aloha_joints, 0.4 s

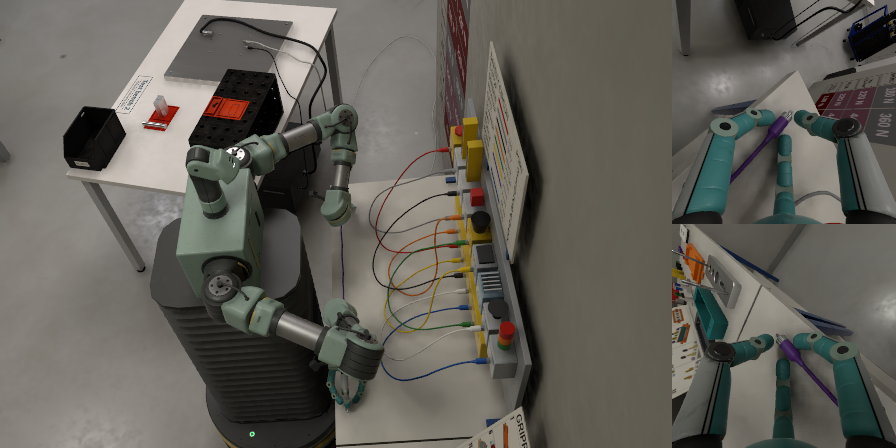R joints 87 30 -137 129 114 -127 64, 309 -342 819, 0 -74 -67, 0 67 -74, 28, tips 0 -22 147, 19 10 146, -19 10 146. L joints 84 38 -133 130 114 -136 64, 307 373 820, 0 74 -67, 0 67 74, 28, tips 0 22 147, 19 -10 146, -19 -10 146. Torso joints 364. Base. Camera 447 -1100 2553, -7 62 -78, 99 -2 -11
[1.465, 0.671, -2.322, 2.268, 1.982, -2.368, 1.112, 0.19, 0.000, 0.022, 0.147, 0.019, -0.010, 0.146, -0.019, -0.010, 0.146, 1.516, 0.525, -2.390, 2.248, 1.991, -2.225, 1.114, 0.19, 0.000, -0.022, 0.147, 0.019, 0.010, 0.146, -0.019, 0.010, 0.146, 0.364, 0.000, 0.000, 0.000]

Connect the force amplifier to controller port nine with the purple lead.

[1.449, 0.666, -2.319, 2.254, 1.971, -2.363, 1.107, 0.00, 0.000, 0.008, 0.141, 0.002, -0.001, 0.139, -0.002, -0.001, 0.139, 1.498, 0.520, -2.389, 2.232, 1.977, -2.220, 1.109, 0.00, 0.000, -0.007, 0.141, 0.003, 0.001, 0.139, -0.003, 0.002, 0.138, 0.363, 0.000, 0.000, 0.000]
